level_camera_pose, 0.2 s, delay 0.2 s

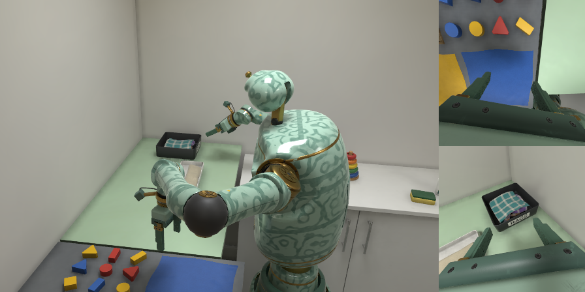R -9 702 1781, -71 55 43, 46 -9 88, 87. L -127 718 952, 0 100 0, 39 0 92, 86. Base. Camera 857, 1 40 91, 100 -3 0
R498675695429555543546491588087 L468680488500600500539500592086 B500500500

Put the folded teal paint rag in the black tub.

R503676695422545543548498588090 L468679488500600500539500592089
